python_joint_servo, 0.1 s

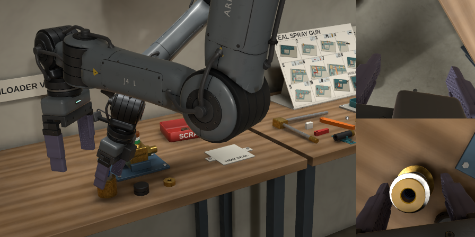R joints 42 22 -88 62 -27 -40 -70, 508 -145 902, 37 -4 -93, -9 -100 0, 68. L joints 6 -3 -20 95 -4 -102 24, 440 90 1072, 0 0 -100, 0 -100 0, 94. Torso joints 729. Base. Camera -50 794 1421, 34 -88 -33, -94 -34 -5
right.servo_j([0.727, 0.380, -1.535, 1.085, -0.476, -0.698, -1.215])
right.gripper.move(0.068)
left.servo_j([0.101, -0.052, -0.346, 1.661, -0.074, -1.774, 0.422])
left.gripper.move(0.094)
torso.move(0.729)
base.move(0.000, 0.000, 0.000)

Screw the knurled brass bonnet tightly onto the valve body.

right.servo_j([0.716, 0.350, -1.545, 1.022, -0.445, -0.672, -1.228])
right.gripper.move(0.028)
